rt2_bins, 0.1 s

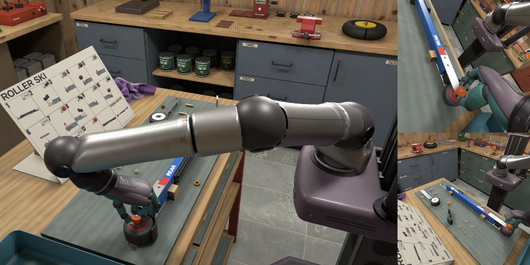R 486 320 89, 0 1 -100, -78 -63 0, 24, tips 14 26 124, 24 66 125, 6 64 125, -10 43 56, -22 42 51. Base. Camera 176 784 676, 27 -79 -55, -94 -33 1

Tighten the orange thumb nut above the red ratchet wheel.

0 128 128 128 128 128 128 166 128 128 128 128 128 128 128 128 128 128 129 130 129 127 131 128 128 128
